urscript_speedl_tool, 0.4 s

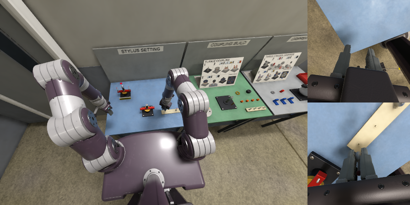R 101 855 428, 0 100 0, 85 0 -52, 13. L -340 711 328, 0 100 1, 88 0 -47, 34. Base. Camera 1792, 0 86 50, 100 0 0

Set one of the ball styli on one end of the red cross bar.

speedl(in_tool([0.001, 0.001, -0.042, 0.00, 0.00, 0.00]), a=5) # right
rq_move(255) # right
speedl(in_tool([0.000, 0.000, 0.000, 0.00, 0.00, 0.00]), a=5) # left
rq_move(163) # left
set_base([0.000, 0.000, 0.000])
